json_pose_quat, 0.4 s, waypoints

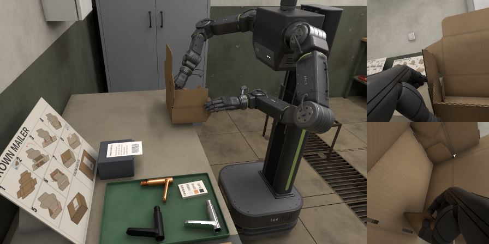R 511 -107 849, 38 -18 -91, 41 91 -1, 0, tips 14 30 90, 16 42 91, 6 38 53, -8 35 47, -18 35 43. L 387 124 885, 72 -37 -59, -70 -44 -57, 81, tips 12 9 104, 17 -86 105, 3 -87 105, -10 -87 102, -23 -85 88. Base. Camera 704 1084 1398, -17 -85 -51, -98 18 2
{"right": {"position": [0.511, -0.107, 0.849], "rotation": [0.210, 0.205, 0.955, -0.048], "gripper": 0.000, "thumb": [0.014, 0.030, 0.090], "index": [0.016, 0.042, 0.091], "middle": [0.006, 0.038, 0.053], "ring": [-0.008, 0.035, 0.047], "little": [-0.018, 0.035, 0.043]}, "left": {"position": [0.387, 0.124, 0.885], "rotation": [0.070, -0.722, 0.525, -0.446], "gripper": 0.081, "thumb": [0.012, 0.009, 0.104], "index": [0.017, -0.086, 0.105], "middle": [0.003, -0.087, 0.105], "ring": [-0.010, -0.087, 0.102], "little": [-0.023, -0.085, 0.088]}, "base": [0.000, 0.000, 0.000]}

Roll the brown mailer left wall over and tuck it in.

{"right": {"position": [0.507, -0.107, 0.833], "rotation": [0.209, 0.206, 0.955, -0.049], "thumb": [0.017, 0.048, 0.079], "index": [0.019, 0.027, 0.079], "ring": [-0.008, 0.035, 0.048]}, "left": {"position": [0.419, 0.117, 0.897], "rotation": [0.106, -0.675, 0.598, -0.418], "index": [0.018, -0.089, 0.103], "middle": [0.003, -0.088, 0.105], "little": [-0.023, -0.086, 0.086]}}
